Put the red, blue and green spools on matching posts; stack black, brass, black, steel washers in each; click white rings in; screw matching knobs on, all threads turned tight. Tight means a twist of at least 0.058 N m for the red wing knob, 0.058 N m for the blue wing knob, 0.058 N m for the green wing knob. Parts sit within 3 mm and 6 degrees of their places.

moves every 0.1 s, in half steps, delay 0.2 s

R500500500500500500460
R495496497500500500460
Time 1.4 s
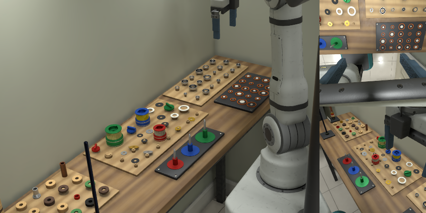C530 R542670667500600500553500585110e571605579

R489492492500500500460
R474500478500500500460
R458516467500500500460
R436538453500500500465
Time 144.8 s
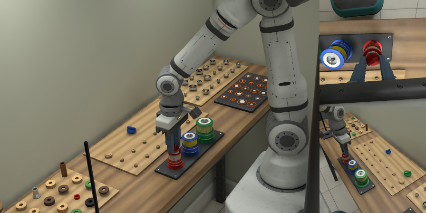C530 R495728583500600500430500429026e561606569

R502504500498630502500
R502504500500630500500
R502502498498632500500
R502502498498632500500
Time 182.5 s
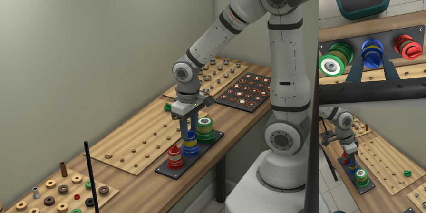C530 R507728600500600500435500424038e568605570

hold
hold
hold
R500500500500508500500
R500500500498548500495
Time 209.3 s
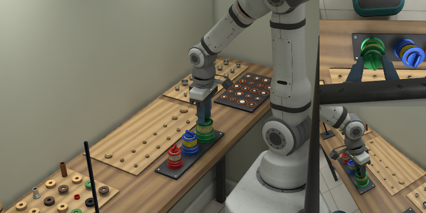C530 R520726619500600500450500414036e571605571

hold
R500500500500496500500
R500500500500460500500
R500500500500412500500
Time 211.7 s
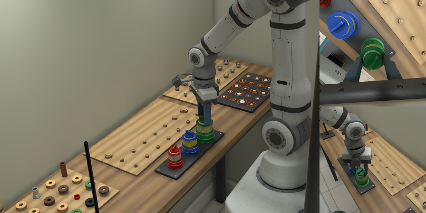C530 R520726619500600500461500592043e571605571

R500500500500370500500
R500500500500370500500
R500500500500370498500
R500500500502374500500
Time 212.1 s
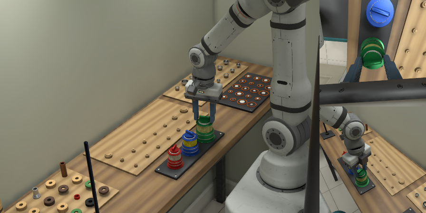C530 R520726618499600500404500527043e571605571

R500500500500412500500
R500500500500458500500
hold
hold
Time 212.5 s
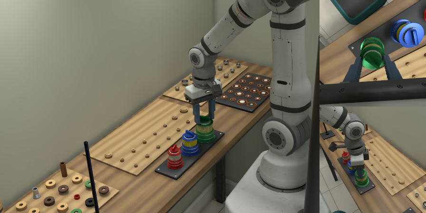C530 R520726618500600500415500447043e570605571

hold
R500500500500502500490
hold
hold
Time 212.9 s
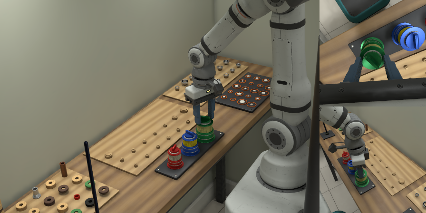C530 R520726618500600500416500446040e571605571

hold
R498500500500518500500
R498500500500564500495
R498500500500606502500
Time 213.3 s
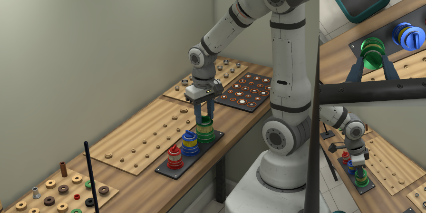C530 R520726618500600500414500449037e571605571

R498500500500628502500
R498500500500630502500
R500500500500630502500
R500500500500630502500
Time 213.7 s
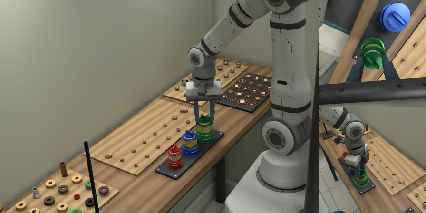C530 R520726618500600500403500526037e571605571

R500500500500630502500
R500500500500630502500
R500500500500630500500
R500500500500630500500
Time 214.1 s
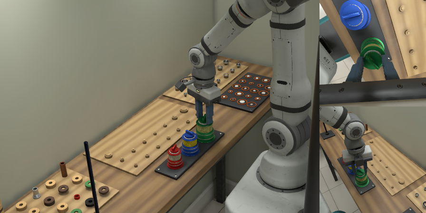C530 R520726618500600500459500591037e571605571

R500500500500630500500
R500500500500630502500
R500500500500630502500
R500500500498630502500
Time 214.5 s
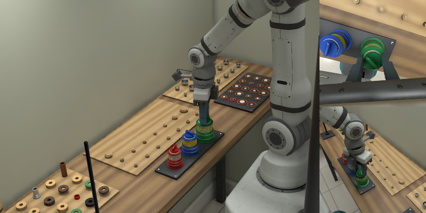C530 R520726619500600500546500589037e571605571

R500500500498630502500
R500500500498630502500
R498500500500630502500
R498500500500630502500
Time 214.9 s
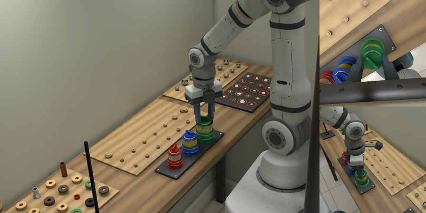C530 R520726619500600500598500520037e570605571

R498500500500630502500
R498500500500630502500
R498500500500630502500
R498500500500630502500
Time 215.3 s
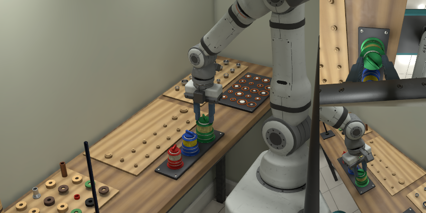C530 R520726619500600500577500436037e570605571

R498500500500632502500
R498500500500632502500
R498500500500630502500
R498500500500610500500
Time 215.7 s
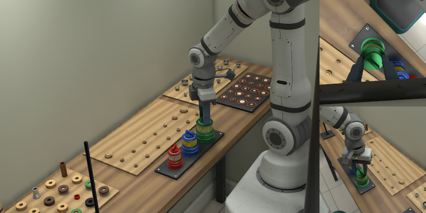C530 R520726619500600500508500400037e570605571

R498500500500566500500
hold
hold
hold
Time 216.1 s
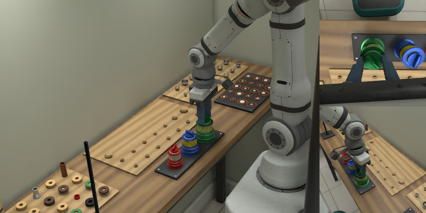C530 R520726618500600500449500414037e570605571

R498500500500500500510
R498500500500500500506
hold
hold
R502500500500480500500
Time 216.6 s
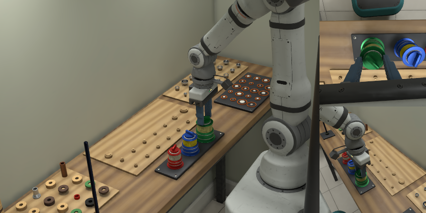C530 R520726618500600500448500415043e570605571

R500500500500434500500
R500498500500392500500
R500498500502374500500
R500500500502370500500
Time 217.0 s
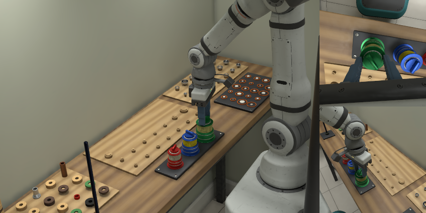C530 R520726618500600500474500404043e570605571

R500500500500370500500
R500500500500370500500
R500500500500370500500
R500500500500370500500
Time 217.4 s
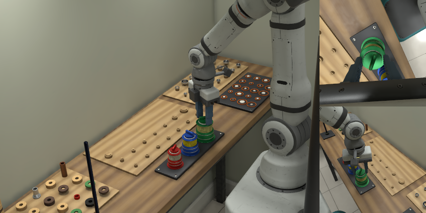C530 R520726619500600500567500426043e571605571

R500500500500370498500
R500500500500370498500
R500500500502370500500
R500500500500370500500
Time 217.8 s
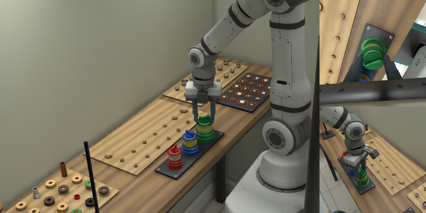C530 R520726618500600500600500495043e570605571

R502500500500370500500
R500498500500370498500
R500498500502370500500
R500500500502370500500
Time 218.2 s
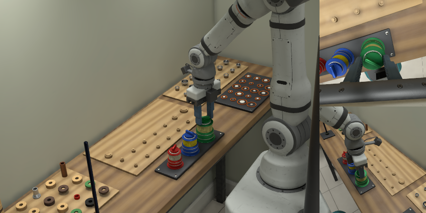C530 R520726618500600500558500582043e570605571

R500500500500370500500
R500500500500370498500
R500500500502370498500
R500500500502370500500
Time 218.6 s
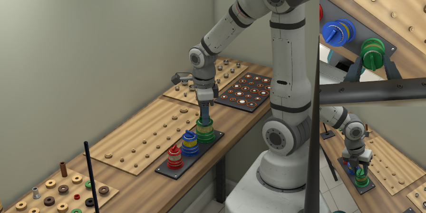C530 R520726618500600500472500596043e570605571

R500500500500368500500
R500500500500370500500
R500500500500370500500
R500498500502370500500
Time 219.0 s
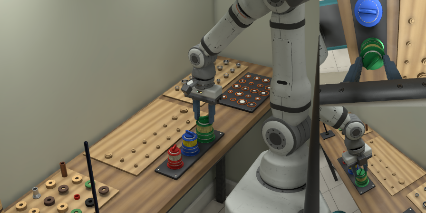C530 R520726618500600500408500538043e570605571

R500498500502370500500
R500500500502388500500
R500500500500434498500
hold
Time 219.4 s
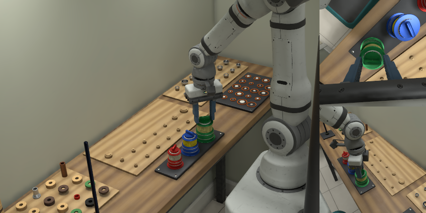C530 R520726618499600500411499455043e571605571

hold
hold
R500500500500500502490
hold
R500500500500500500500
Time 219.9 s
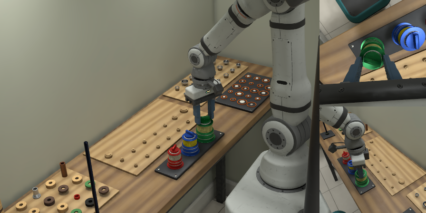C530 R520726618500600500416500446043e570605571

hold
hold
hold
R500500500500518500495
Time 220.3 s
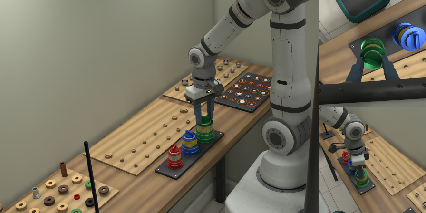C530 R520726618500600500416500446036e570605571

R500500500500564500500
R500500500500606500500
R500500500500626502500
R500500500500630502500
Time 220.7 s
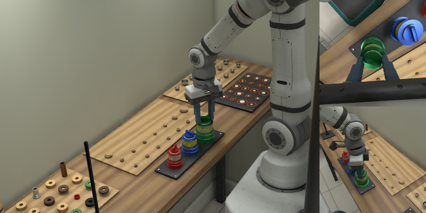C530 R520726618500600500402500481036e570605571

R500500500500630502500
R500500500500630502500
R500500500500630502500
R500500500500630502500
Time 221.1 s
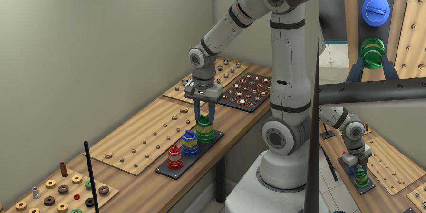C530 R520726619500600500424500564036e570605571

R500500500500630502500
R500500500500630500500
R500500500498630500500
R498500500498630500500
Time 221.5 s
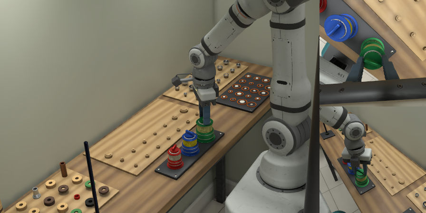C530 R520726619500600500503500600036e571605571

R498500500500630502500
R498500500500630502500
R498500500500630502500
R498500500498630502500
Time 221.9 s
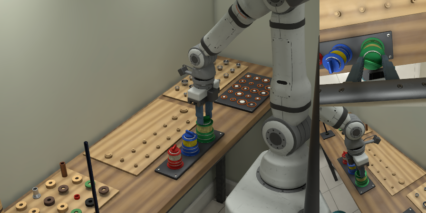C530 R520726619500600501580500561036e570605571

R498500500500630502500
R498500500500630502500
R498500500500630502500
R498500500500630502500
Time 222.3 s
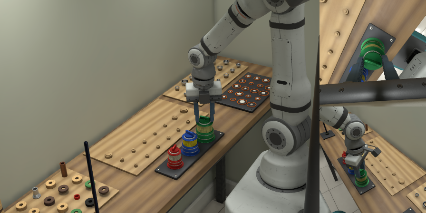C530 R520726619501600500597499476036e570605571

R498500500500630502500
R498500500500630502500
R498500500500630502500
R498500500500630502500
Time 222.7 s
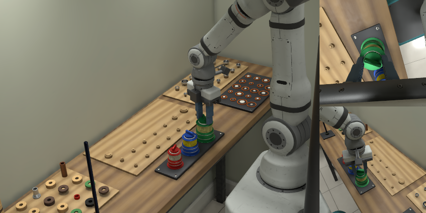C530 R520726619500600500542500409036e570605571

R498500500500630502500
R498500500500612502500
R498500500500566500500
hold
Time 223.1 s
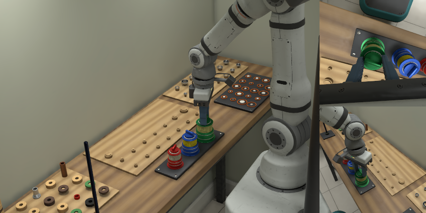C530 R520726619500600500459500409036e570605571

hold
hold
R500500500500500500500
hold
hold
hold
R500500500500500500510
R500500500500500500507
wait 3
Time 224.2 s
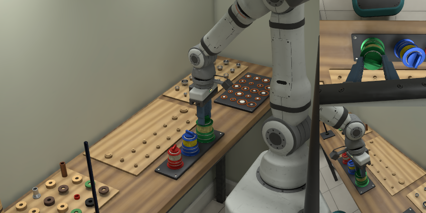C530 R520726618500600500449500414036e570605571

hold
R500500500500490500500
R500500500502452500500
R500500500502412500500
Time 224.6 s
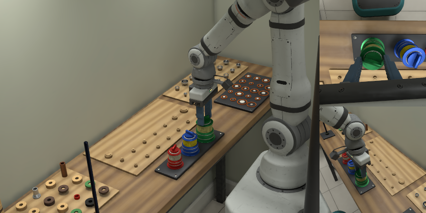C530 R520727618500600500449500414043e570605571

R500498500500390500500
R500498500500386500500
R500500500500386500500
R500500500500386500500
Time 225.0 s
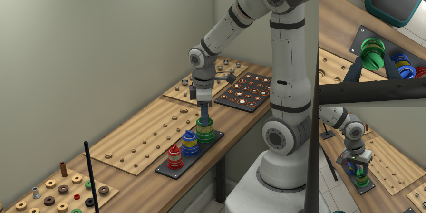C530 R520726619500600500516500401043e570605571

R500500500500386500500
R500500500500386500500
R500500500500386500500
R500500500500386498500
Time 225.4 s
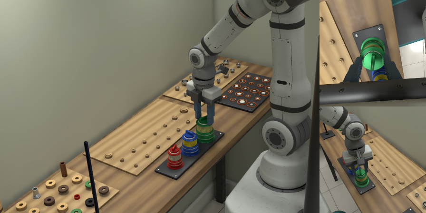C530 R520726618499600500581500441043e570605571

R500500500502386498500
R500500500502396500500
R500498500500434500500
hold
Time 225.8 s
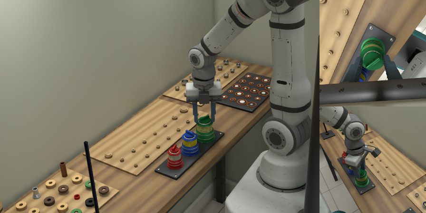C530 R520727618500600500599500514043e570605571

hold
R500500500500500500490
hold
hold
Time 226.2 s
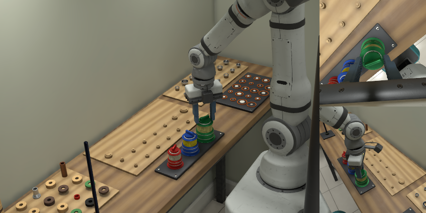C530 R520726618500600500597500525043e570605571

hold
hold
R500500500500528500495
R500500500500570500500
R500500500500602502500
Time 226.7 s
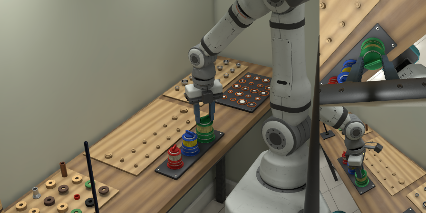C530 R520726619500600500597500525036e570605571

R500500500500612502500
R500500500500614502500
R498500500500616502500
R498500500500616502500
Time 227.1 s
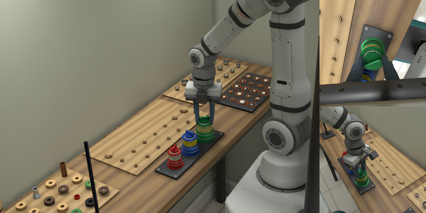C530 R520726619500600500591500458036e570605571

R498500500500614500500
R498500500500614500500
R498500500500614502500
R500500500500588502500
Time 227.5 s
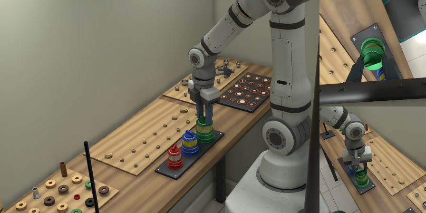C530 R520726619500600500534500406036e570605571

R500500500500546500500
R500500500500514500500
hold
hold
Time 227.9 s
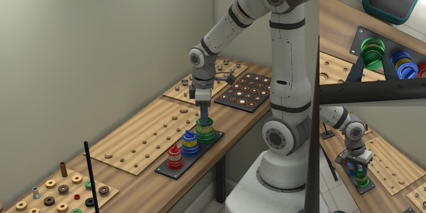C530 R520726619500600500486500401036e570605571

R500500500500500500514
hold
hold
hold
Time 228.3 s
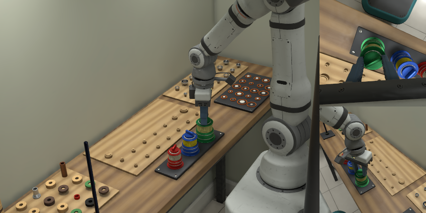C530 R520726619500600500486500401043e570605571

R500496500
R500480500
R500458500
R495432503
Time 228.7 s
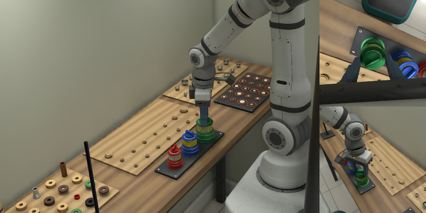C530 R520726619500600500486500401050e570605571

R490414508
R481408515
R474412519
R474432517
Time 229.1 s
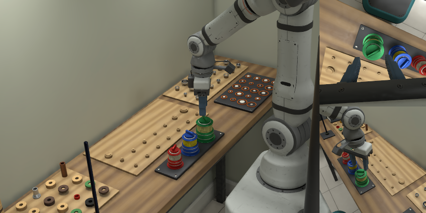C530 R519712620499600500486500401050e577605564

R481452515
R491476506
hold
hold
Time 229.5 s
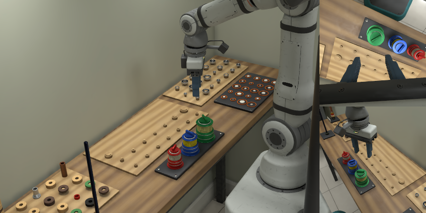C530 R514699623500600500486500401050e578605564

hold
hold
hold
hold
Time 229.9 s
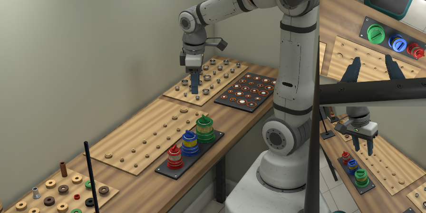C530 R514699623500600500486500401050e578605564

hold
hold
hold
hold
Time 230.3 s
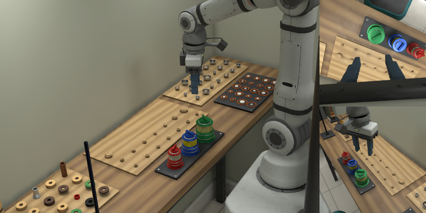C530 R514699623500600500486500401050e578605564

done
